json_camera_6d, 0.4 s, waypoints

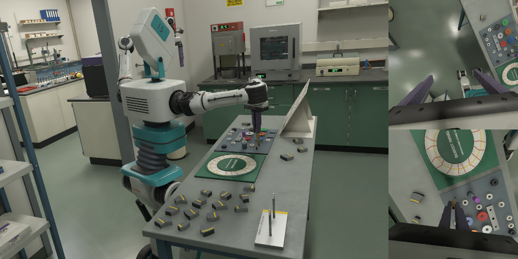R 333 5 1657, 10 94 32, -60 -20 78, 11. L -127 -410 1975, 10 94 32, 73 15 -66, 128. Base. Camera 1519, -10 -94 -32
{"right": {"position": [0.333, 0.005, 1.657], "rotation": [-0.796, 0.272, -0.541, -0.597, -0.202, 0.777], "gripper": 0.011}, "left": {"position": [-0.127, -0.410, 1.975], "rotation": [0.671, -0.304, 0.676, 0.734, 0.149, -0.662], "gripper": 0.128}, "base": [0.000, 0.000, 0.000]}

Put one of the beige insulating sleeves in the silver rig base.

{"right": {"position": [0.356, 0.000, 1.496], "rotation": [-0.975, 0.155, -0.156, -0.197, -0.300, 0.933], "gripper": 0.008}, "left": {"position": [-0.127, -0.410, 1.975], "rotation": [0.671, -0.304, 0.676, 0.734, 0.150, -0.662], "gripper": 0.128}, "base": [0.000, 0.000, 0.000]}
